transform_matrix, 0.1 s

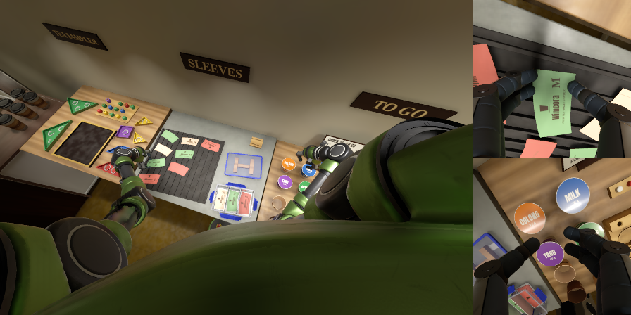R 312 -420 216, 8 -13 -99, -79 -61 1, 30, tips 0 -24 146, 12 23 147, -12 23 147. L 593 437 26, 0 0 -100, 95 -30 0, 39, tips 0 28 145, 12 -26 146, -12 -29 147. Base. Camera 91 -13 954, 40 -10 -91, -23 -97 0
right matrix: 0.603 -0.794 0.083 0.312 -0.784 -0.608 -0.125 -0.420 0.150 0.010 -0.989 0.216; gripper: 0.030; thumb: 0.000 -0.024 0.146; index: 0.012 0.023 0.147; middle: -0.012 0.023 0.147
left matrix: 0.303 0.953 0.000 0.593 0.953 -0.303 0.000 0.437 0.000 0.000 -1.000 0.026; gripper: 0.039; thumb: 0.000 0.028 0.145; index: 0.012 -0.026 0.146; middle: -0.012 -0.029 0.147
base: 0.000 0.000 0.000

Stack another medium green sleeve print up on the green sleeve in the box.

right matrix: 0.603 -0.794 0.083 0.312 -0.784 -0.608 -0.125 -0.419 0.150 0.010 -0.989 0.216; thumb: 0.000 -0.025 0.145
left matrix: 0.303 0.953 -0.001 0.593 0.953 -0.303 0.000 0.437 0.000 -0.001 -1.000 0.035; gripper: 0.021; thumb: 0.000 0.024 0.144; index: 0.012 -0.024 0.145; middle: -0.012 -0.024 0.145
